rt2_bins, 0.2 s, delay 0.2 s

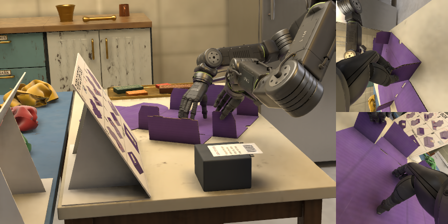R 499 0 13, 1 3 -100, 17 98 3, 81, tips 12 -11 103, 18 89 104, 3 89 105, -11 90 102, -24 88 86. L 372 120 67, 56 0 -83, 0 100 0, 0, tips 13 -31 105, 18 -41 105, 3 -43 104, -11 -42 103, -24 -40 92. Base. Camera -104 1609 497, 39 -89 -26, -92 -39 -3

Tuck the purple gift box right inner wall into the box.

0 128 128 128 128 128 128 0 128 128 128 128 128 128 128 128 128 128 128 128 128 128 128 137 128 131 128 156 128 255 128 128 128 128 127 129 128 128 128 128 128 128 128 128 128 128 128 128
